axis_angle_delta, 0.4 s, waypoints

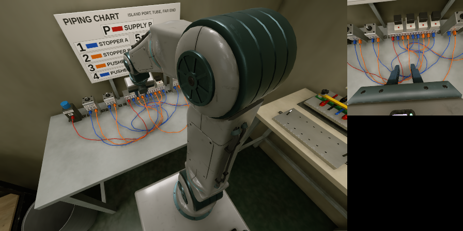R 514 57 225, 42 0 -91, 1 -100 1, 30. Base. Head -24 49. Camera -5 118 638, 60 -27 -76, -41 -91 0

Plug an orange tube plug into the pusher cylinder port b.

position: -0.2 0.5 0.2; rotation: 0.72 0.21 0.66 0.1
base: 0.0 0.0 0.0
head: -0.2 -0.3
